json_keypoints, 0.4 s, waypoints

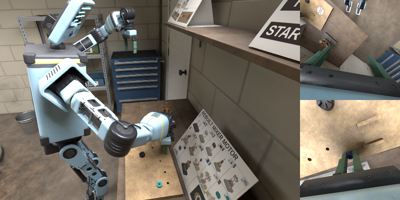R 368 -461 858, 0 0 -100, 55 84 0, 16. L 432 11 1317, 0 0 -100, 0 100 0, 110. Base. Camera -54 -992 1547, 46 74 -48, 84 -54 -2
{"right": {"points": [367.7, -460.4, 977.6, 358.0, -475.7, 857.7, 377.7, -445.6, 857.6]}, "left": {"points": [431.9, 10.9, 1436.9, 431.6, 76.0, 1317.0, 431.7, -54.0, 1316.9]}, "base": [0.0, 0.0, 0.000]}

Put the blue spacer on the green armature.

{"right": {"points": [435.4, -375.2, 1069.6, 428.4, -386.3, 949.6, 442.6, -364.6, 949.6]}}
